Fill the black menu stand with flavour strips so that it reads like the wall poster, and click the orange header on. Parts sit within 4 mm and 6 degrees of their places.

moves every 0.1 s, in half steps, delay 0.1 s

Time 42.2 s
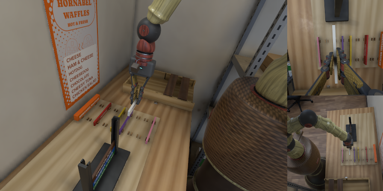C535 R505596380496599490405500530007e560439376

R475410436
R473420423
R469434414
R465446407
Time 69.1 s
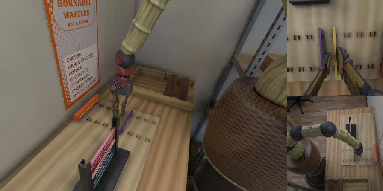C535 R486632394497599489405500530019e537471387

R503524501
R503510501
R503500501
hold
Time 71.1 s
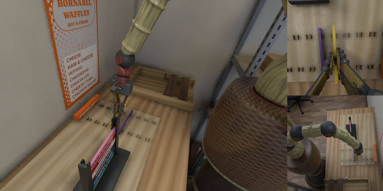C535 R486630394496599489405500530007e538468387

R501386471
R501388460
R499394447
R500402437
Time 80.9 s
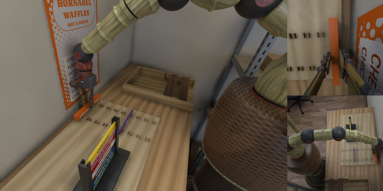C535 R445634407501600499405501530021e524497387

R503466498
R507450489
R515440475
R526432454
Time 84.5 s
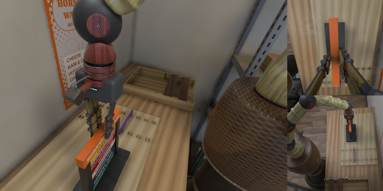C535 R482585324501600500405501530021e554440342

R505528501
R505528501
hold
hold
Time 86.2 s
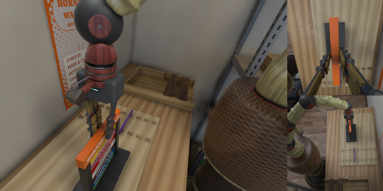C535 R482585324501600500405501530028e555440342

hold
hold
R503494501500500500536
R503474501
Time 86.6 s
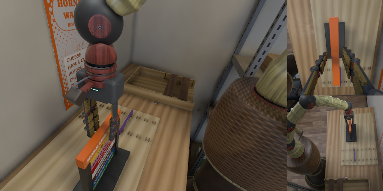C535 R482585324501600500405501530044e554440342

R505450501
R511420503
R525406506
R543402509
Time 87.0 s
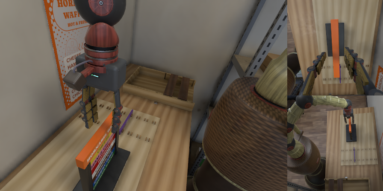C535 R483574324500600500405500530059e559435343

R558416512
R556436511
R543456509
R524478504
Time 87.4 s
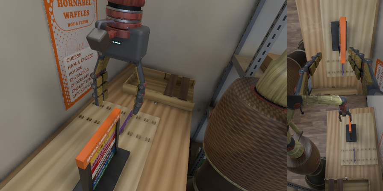C535 R493559326500600500405500530080e572424346

hold
hold
hold
R505494501
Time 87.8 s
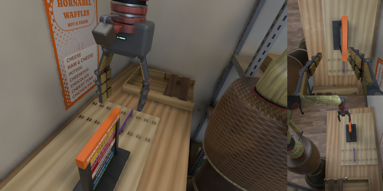C535 R494558326501600500405501530080e575423347

hold
hold
R505496501
hold
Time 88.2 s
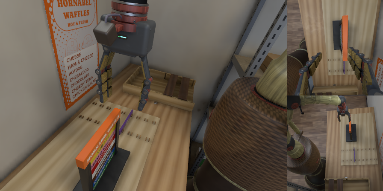C535 R495557326501600500405501530080e575422347

hold
hold
hold
hold
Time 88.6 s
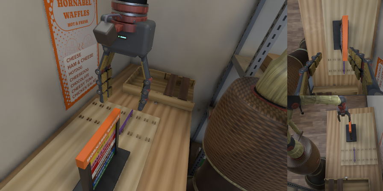C535 R495557326501600500405501530080e575422347

hold
hold
hold
hold
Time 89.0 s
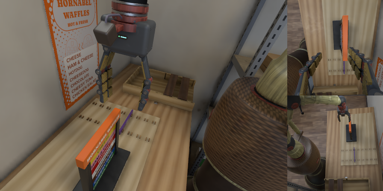C535 R495557326501600500405501530080e575422347

done
